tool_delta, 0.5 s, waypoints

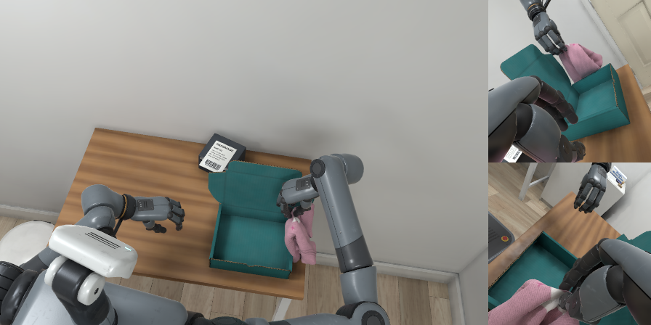R 217 1110 651, 8 100 0, -99 8 12, 0, tips 18 40 122, 24 56 125, 6 57 124, -13 50 121. L -111 1171 627, 33 94 7, -91 34 -22, 25, tips 17 -26 124, 25 -67 125, 6 -68 125, -14 -68 121. Base. Camera 1323, 6 81 59, 100 -8 0

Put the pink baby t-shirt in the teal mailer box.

R495660579484500501500t503524489i499483493m500492496r500501500 L501500500500500500501t500500500i501499500m500500500r500500500 B500500500
